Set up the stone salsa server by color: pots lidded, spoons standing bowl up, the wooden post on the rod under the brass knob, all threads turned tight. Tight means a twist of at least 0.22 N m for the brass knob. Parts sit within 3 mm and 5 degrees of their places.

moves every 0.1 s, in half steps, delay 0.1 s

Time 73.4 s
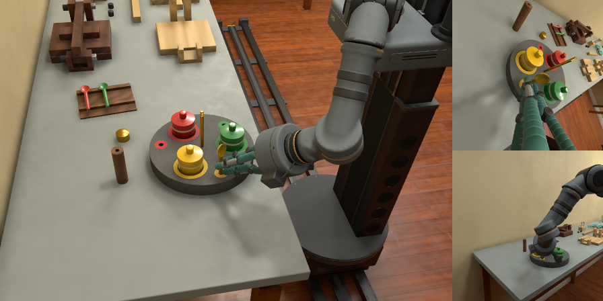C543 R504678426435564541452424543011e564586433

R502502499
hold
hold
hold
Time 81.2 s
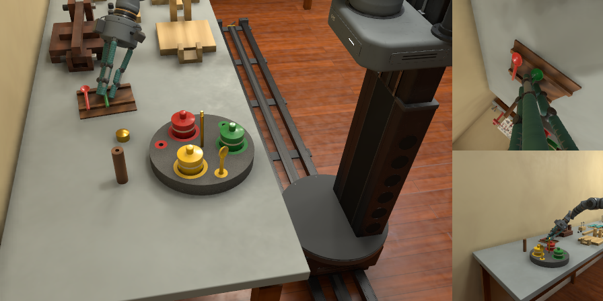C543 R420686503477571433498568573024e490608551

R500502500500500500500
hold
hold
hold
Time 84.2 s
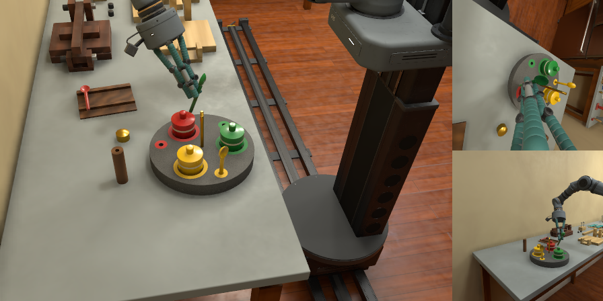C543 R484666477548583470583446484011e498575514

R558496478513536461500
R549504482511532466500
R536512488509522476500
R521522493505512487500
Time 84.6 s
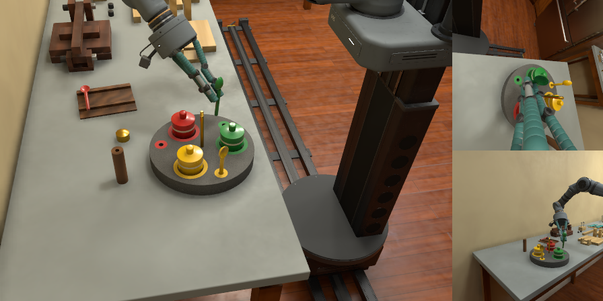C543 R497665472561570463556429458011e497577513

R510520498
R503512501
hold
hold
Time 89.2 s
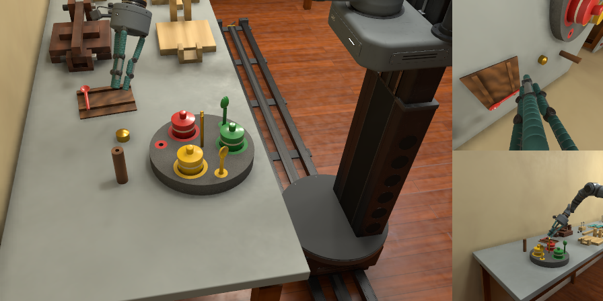C543 R427675497477574437583481447021e491584540

R414512514491512535500
R426516511492510532500e489546514
R442518508494508525500e492542512
R462522504496506515500e493538510
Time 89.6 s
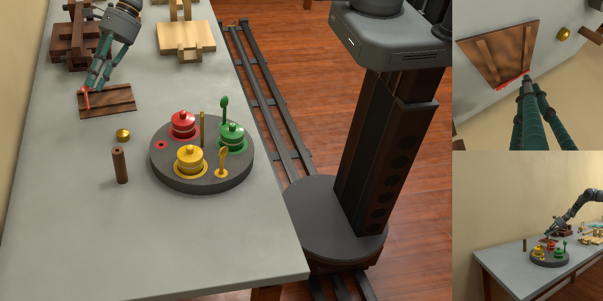C543 R413678499459565436582495442021e489591542

R482518499499502507500e496526502
hold
hold
hold
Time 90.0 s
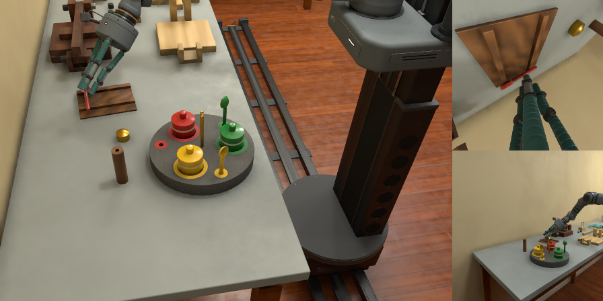C543 R409681500455562436581498441021e488598544

hold
hold
hold
hold
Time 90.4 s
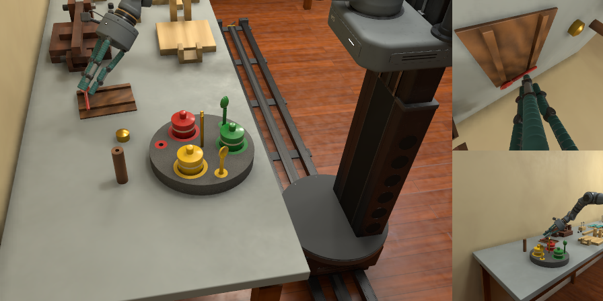C543 R409681500455562436581498441021e488597543

R498512501
R496524502
R496530500
R497524499
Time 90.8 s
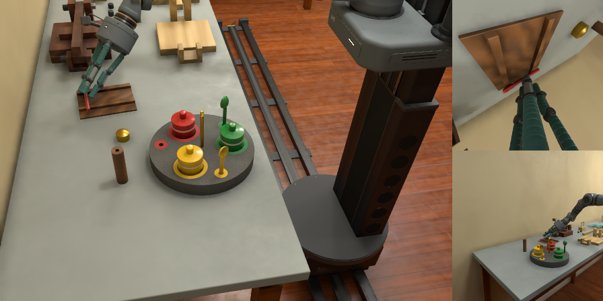C543 R409684500455562436581498441021e488600543

R500514500
R500504500
hold
hold
R500506500500502500487
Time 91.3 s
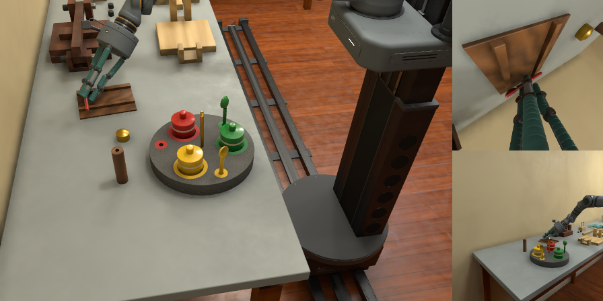C543 R409686500455562436581498441021e488603543

hold
hold
R500506500
hold
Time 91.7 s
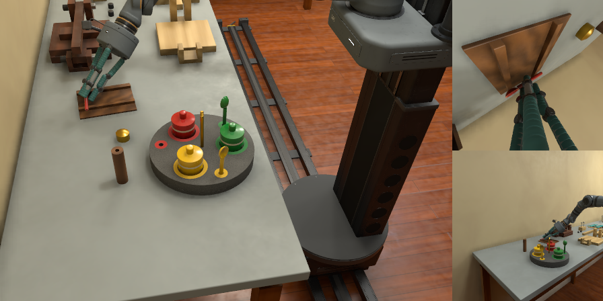C543 R409686500454562436580498441017e488603543

hold
hold
R510488493501496502500
R518472487502492505500
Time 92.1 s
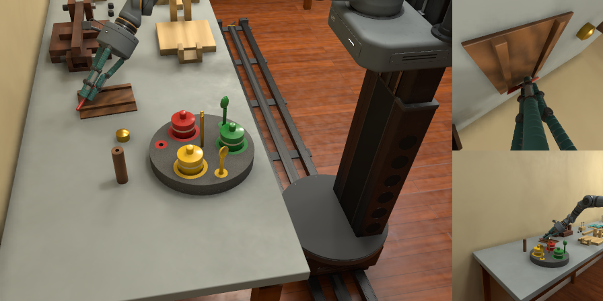C543 R408686500454562436580498441012e488603543

R523466479506480517500
R528474474509466531500
R530480473510462537500
R532484473510460537500
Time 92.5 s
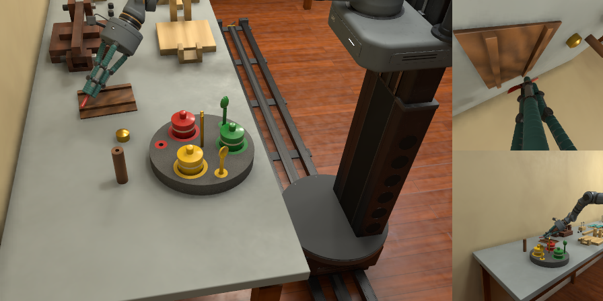C543 R413681496455559433587512453011e489596543

R534484469511460539500
R536486468511460539500
R538488468510460537500
R539488469510460537500
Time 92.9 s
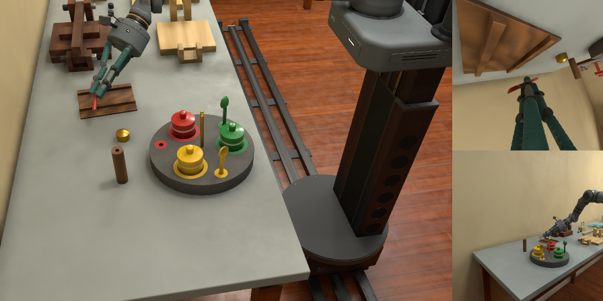C543 R420677490460553425589541481011e489594542

R537488470510460537500
R539488469511458539500
R538488468511460539500
R537490470510460537500
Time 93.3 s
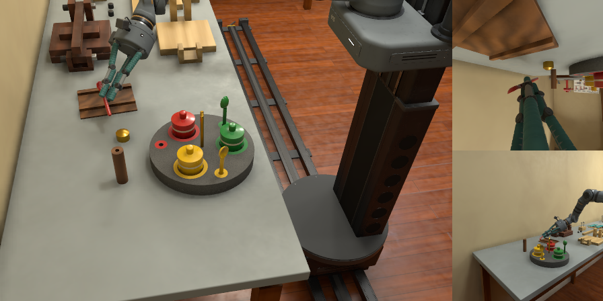C543 R429675483469549419575566511011e489593541

R537490470510460537500
R537490470511460539500
R537488470511460539500
R539488469510460537500
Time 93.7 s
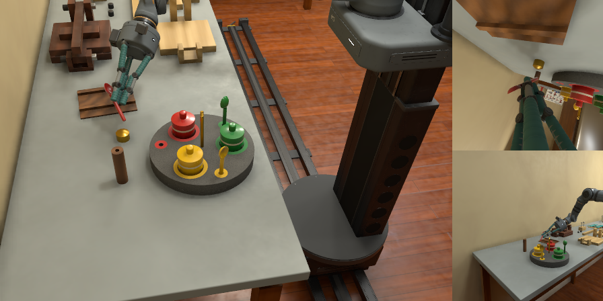C543 R437672476479549415546581535011e489591539

R537490470510462537500
R537490470510462537500
R537490470510460537500
R539490469511460539500
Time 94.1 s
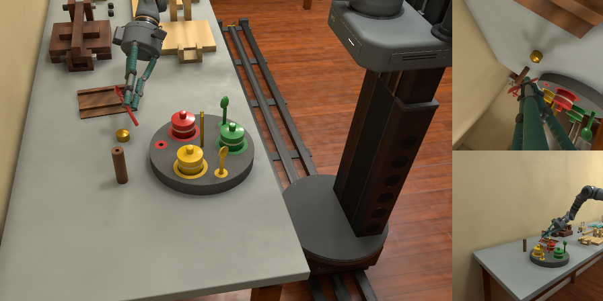C543 R445670470490551415509586551011e491587534

R537490470511462539500
R538490472512462536500
R538490472512460536500
R535492471513460538500
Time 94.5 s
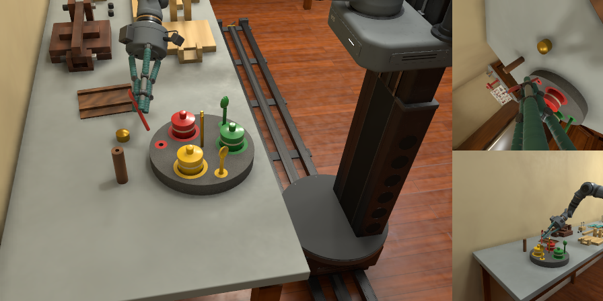C543 R453668463499557418469578554011e493581529

R533492472511460539500
R534496474510462537500
R528498479510466533500
R522500481508470527500
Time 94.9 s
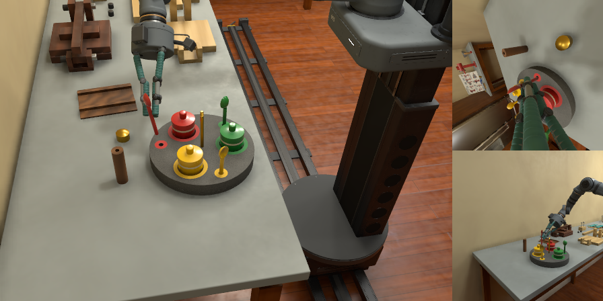C543 R461666457504564424433559546011e496575523

R518508486506482517500
R515512489503492507500
R508508494
hold
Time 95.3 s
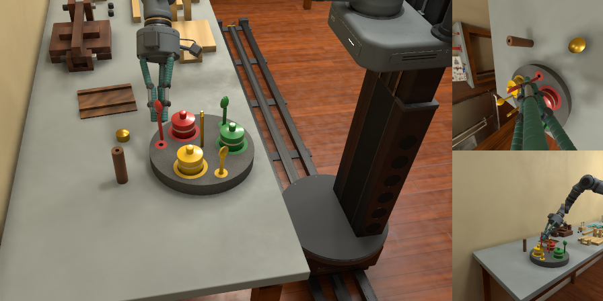C543 R465668454506569428419546537011e499573518

hold
hold
hold
R499502498502500504500
R498504495505500506500
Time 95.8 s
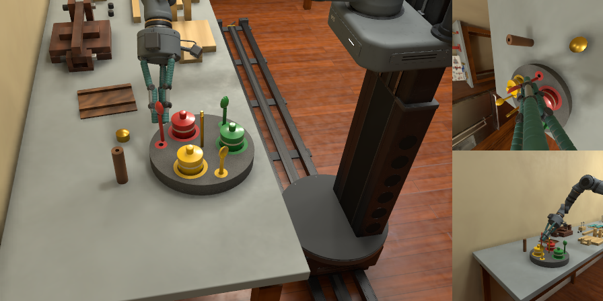C543 R465668454506569428419546537011e499573518

R499506492507500510500
R499508494505500506500
R498510496
R498510501
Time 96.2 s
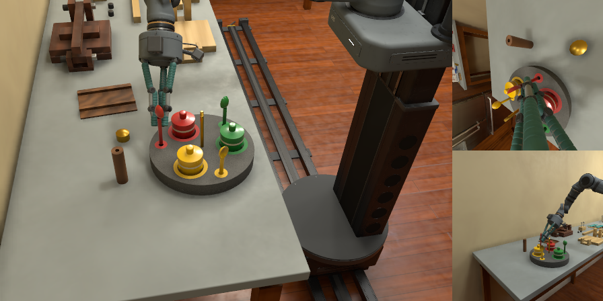C543 R465669452503572430417540539011e500572516

R498510501
R501512502
R500512500
R500510500
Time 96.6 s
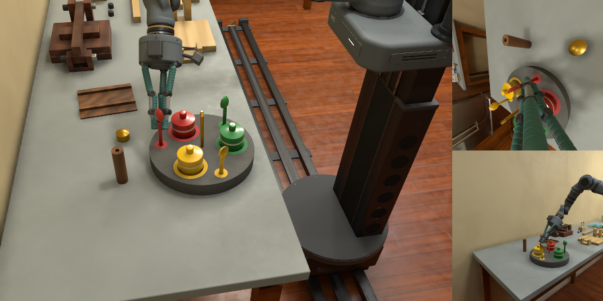C543 R465672452503572430417541539011e499573516

R500510500
R500510500
R500510500
R500512500
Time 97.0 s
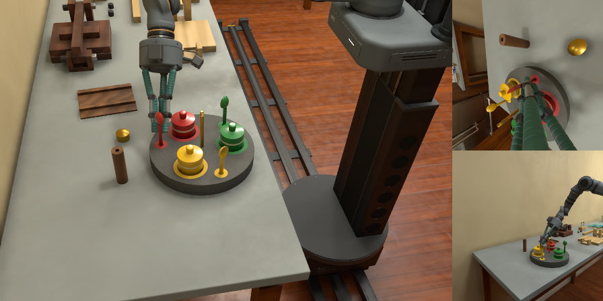C543 R465674452503572430417541539011e498575515

R500510500
R500506500
hold
hold
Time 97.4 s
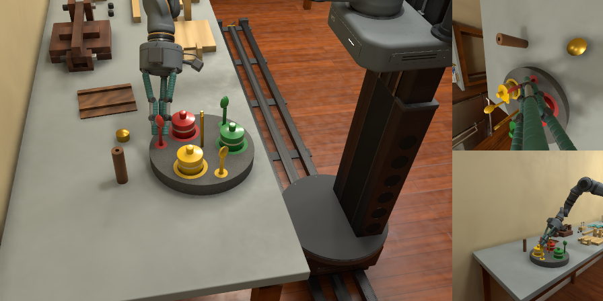C543 R465676452503572430417541539011e497576515

hold
hold
R500500500500500500514
hold
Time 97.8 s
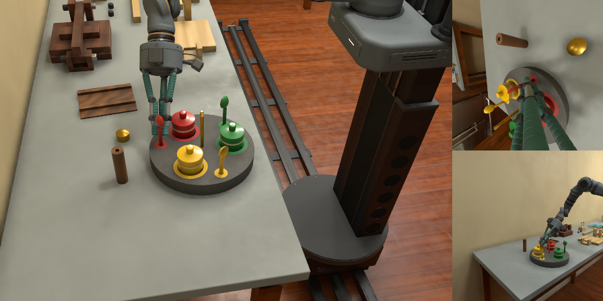C543 R465676452503572430417541539011e497577515

hold
hold
hold
hold
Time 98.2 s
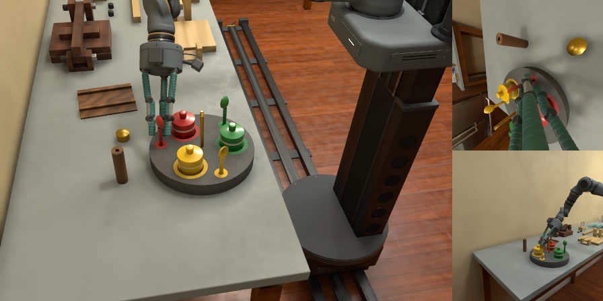C543 R465676452503572430417541539026e497577515

R500494509
R498482525
R491462539504504500500
R485436544513514499500
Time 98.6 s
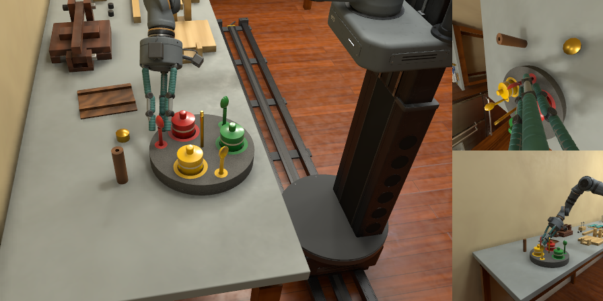C543 R464672457501573431418540540025e499572518

R481428531521522497500
R476436504524526496500
R471456474524526496500
R465476448523526498500
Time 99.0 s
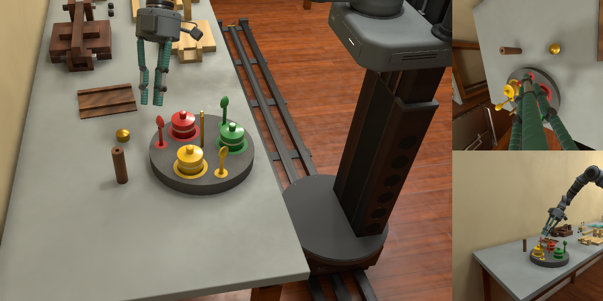C543 R460659460493581442426535558026e506562518

R464490429523528498500
R463500413523528498500
R465508413522526501500
R469514422520522500500
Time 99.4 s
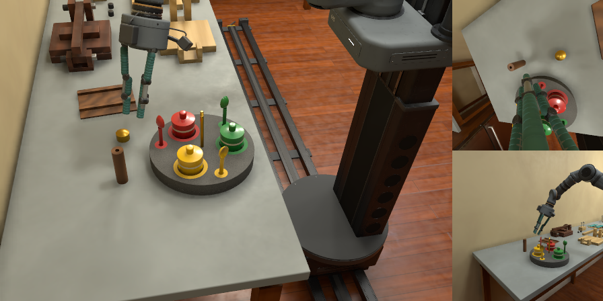C543 R452658445486590459440525576025e510563501

R474514442515518500500
R483516462
R490514478
hold
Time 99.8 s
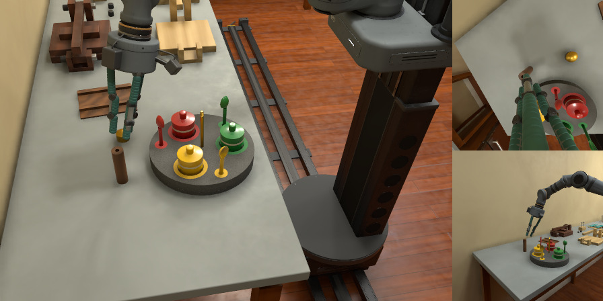C543 R448661434483594469448518583025e509573486

hold
R502500499501502502500
hold
R499500498500500500500
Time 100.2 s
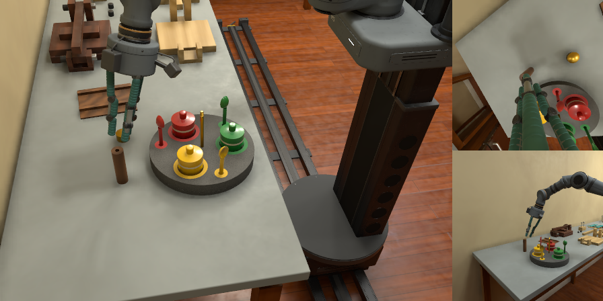C543 R448661433482593469448518584026e509574485

R498500501
hold
R500500500500500500528
hold
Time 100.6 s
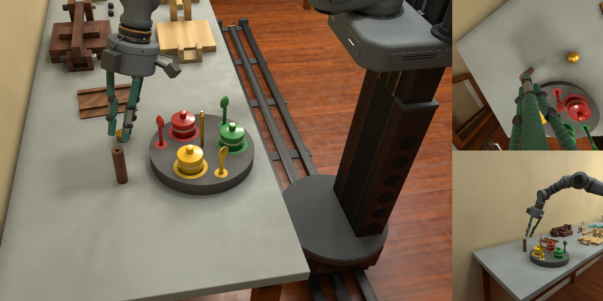C543 R447661433482593469448518584026e509574485

hold
hold
hold
hold
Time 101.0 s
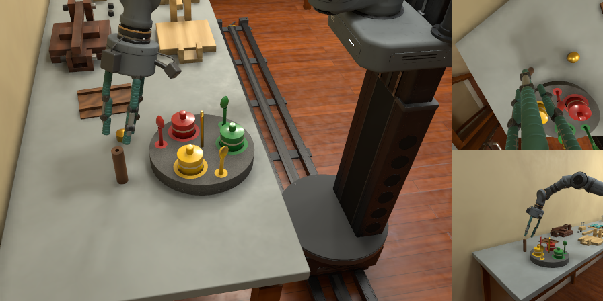C543 R447661433482593469448518584052e509574485

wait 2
R499504498
R499514492499500498500
R497526488
R493534485
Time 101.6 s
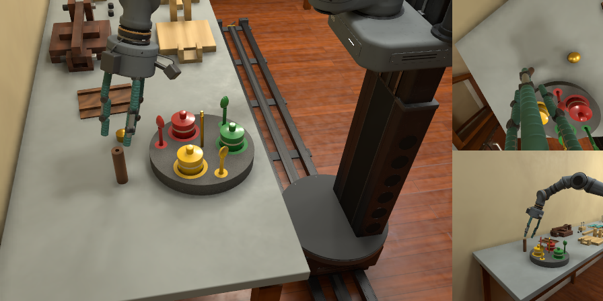C543 R447663432483593469448518584054e508576484

R492538486
R492540486
R492538488
R493530490
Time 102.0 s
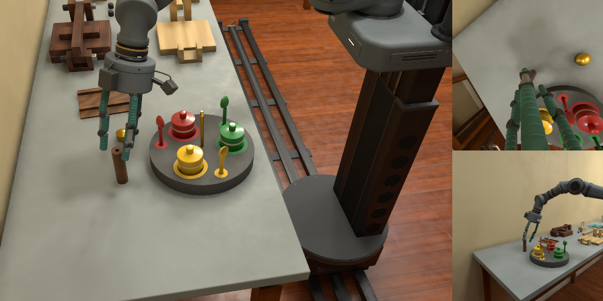C543 R446671429483594469448519584054e506584482

R495518494
R498508496
R500502500
hold
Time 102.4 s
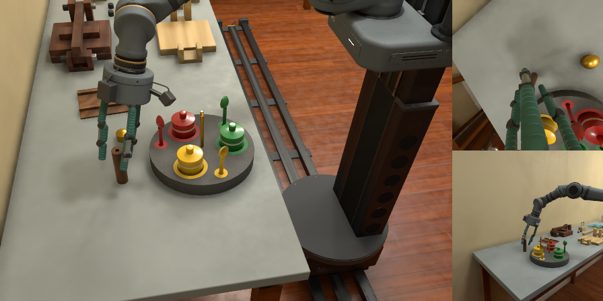C543 R445675428483593469448519584054e505588481

hold
hold
R500500500500498500460
R500500500500498500460
R500500500500500500460
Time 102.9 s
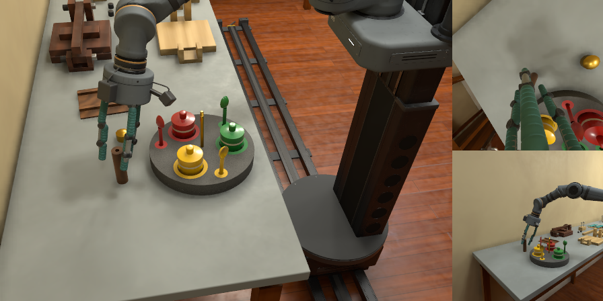C543 R445675428483593469448519583052e505588481

R500500500500500500460
R500500500500500500460
hold
hold
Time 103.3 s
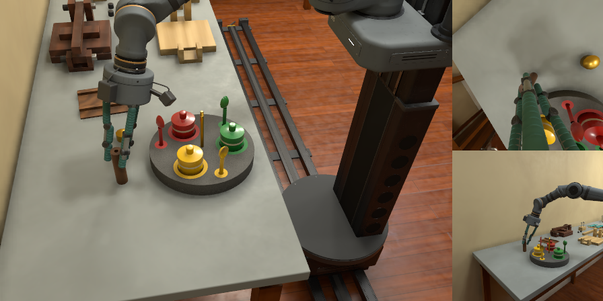C543 R445675428483593469448519583030e505588481

hold
hold
hold
R507474501500498500500
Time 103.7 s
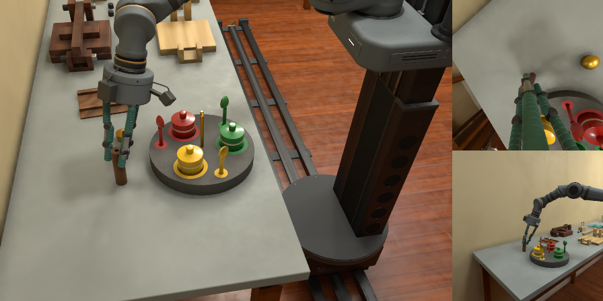C543 R445675428483593469448519583028e505588481

R518448505498492501500
R541430519500484500500
R565426532500478500500
R575424536499474498500
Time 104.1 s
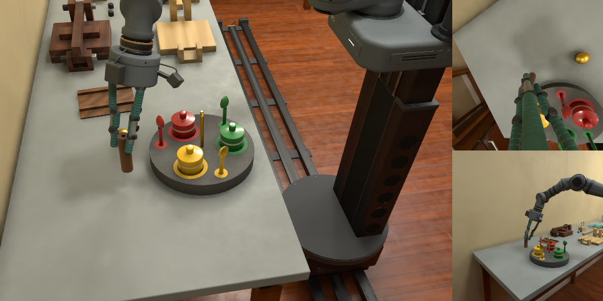C543 R451664430484593467441519579028e508577483

R579424539501472497500
R578426537501472497500
R578428537501472497500
R581430538501472497500
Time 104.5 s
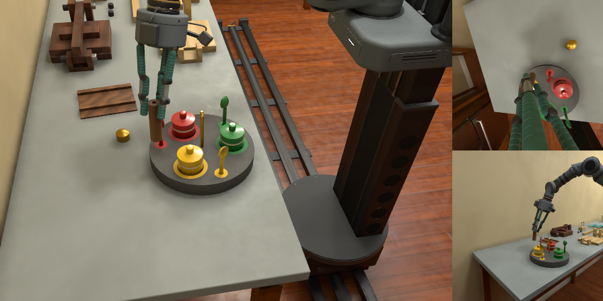C543 R470645440492593463425518564028e522553496

R581434538501472497500
R579450539501474497500
R571472536501478497500
R549498522501484497500
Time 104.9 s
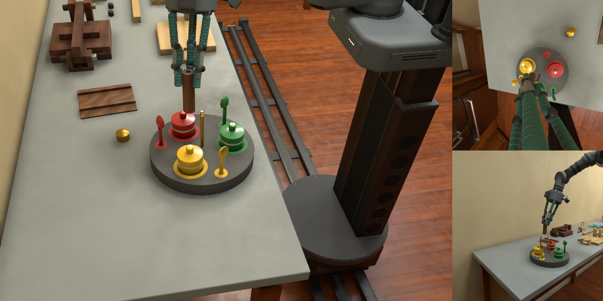C543 R485635447498593462416518550028e531545504

R525516511
R508518503
hold
hold
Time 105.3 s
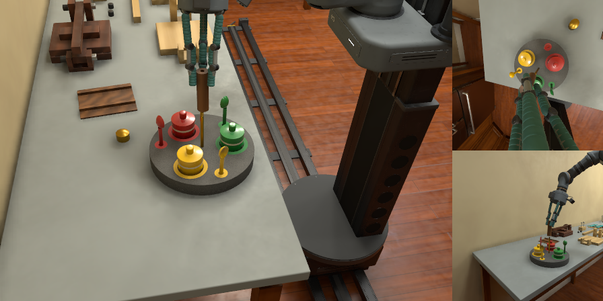C543 R490637449501593463413519546028e534543507

hold
hold
hold
R500504500503500501500
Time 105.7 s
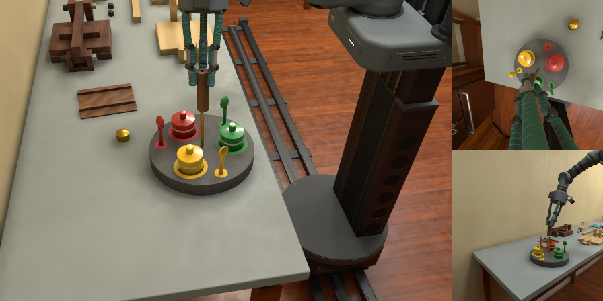C543 R489637449500593463413519546028e534543506

R498508501508500503500
R497510499511500504500
R497510499508500503500
R499510498
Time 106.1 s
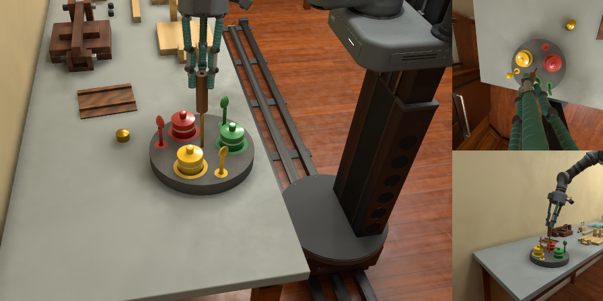C543 R489639449499595468413515547028e534543504

R500510500
R501510502
R500512500
R499510498
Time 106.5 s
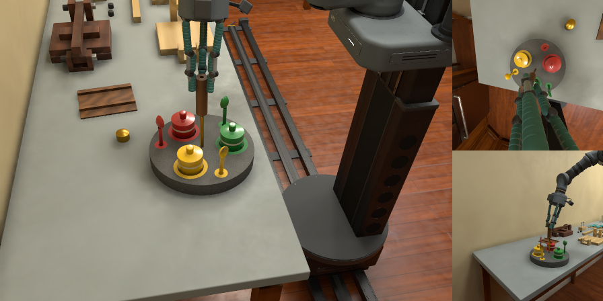C543 R489641449498595468413514547028e533544503

hold
R500500500
R500500500
hold
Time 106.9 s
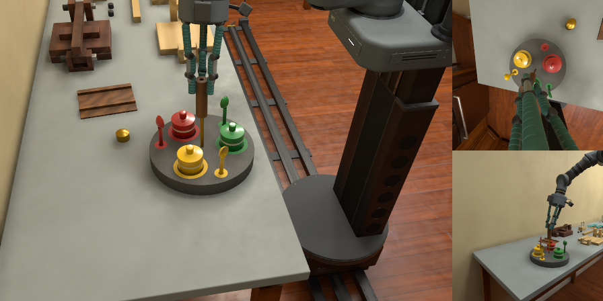C543 R489642449498595468413514547028e533544503

R500502500
R500512500
R500526500
R500540500
R500562500
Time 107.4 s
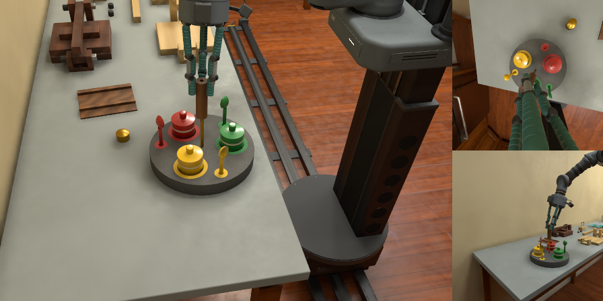C543 R489643449498595468413514547028e532545503

R499580498
R496580502
R498556501
R500542500
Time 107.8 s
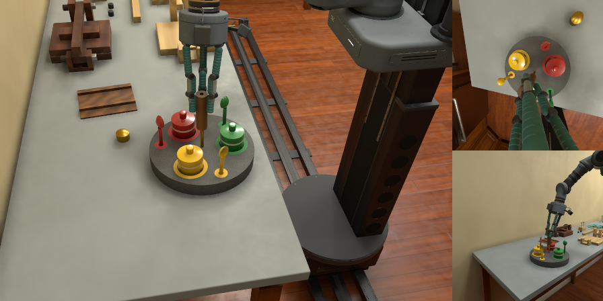C543 R489656449499595469413515547027e528548500

R500540500
R497534499
R498524501
R500516500
